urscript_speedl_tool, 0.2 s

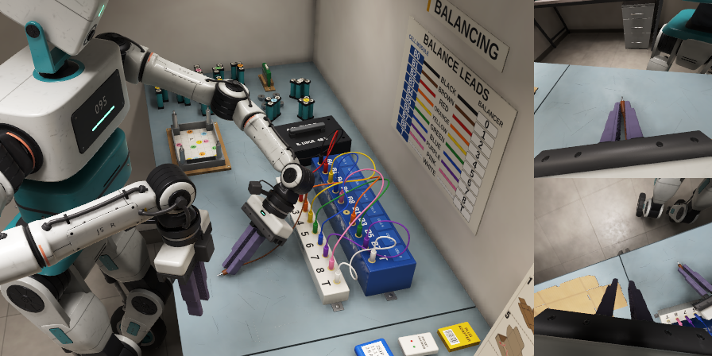R -120 790 628, 9 100 -2, 25 0 97, 24. L -81 965 868, -59 72 -36, -52 0 85, 10. Base. Camera 982, 0 63 78, 100 0 0

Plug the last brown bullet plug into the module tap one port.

speedl(in_tool([0.000, 0.000, 0.000, 0.00, 0.00, 0.00]), a=5) # right
rq_move(206) # right
speedl(in_tool([0.003, 0.002, -0.005, 0.00, 0.00, 0.00]), a=5) # left
rq_move(254) # left
set_base([0.000, 0.000, 0.00])
